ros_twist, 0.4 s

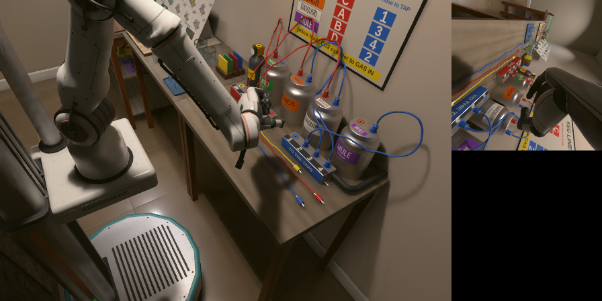R 597 -128 249, 92 2 -38, -5 99 -9, 13, tips 24 42 155, 24 91 157, 9 62 105, -14 57 94, -30 56 85. Base. Camera 69 -696 866, 36 59 -72, 87 -50 2

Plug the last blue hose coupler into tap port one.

twist: {linear: {x: -0.023, y: -0.090, z: -0.070}, angular: {x: -0.23, y: 0.32, z: 0.56}}
gripper: {position: 0.013}
thumb: {thumb_x: 0.000, thumb_y: 0.000, thumb_z: 0.000}
index: {index_x: 0.000, index_y: 0.000, index_z: 0.000}
middle: {middle_x: 0.000, middle_y: 0.000, middle_z: 0.000}
ring: {ring_x: 0.000, ring_y: 0.000, ring_z: 0.000}
little: {little_x: 0.000, little_y: 0.000, little_z: 0.000}
cmd_vel: {linear: {x: 0.000, y: 0.000}, angular: {z: 0.000}}
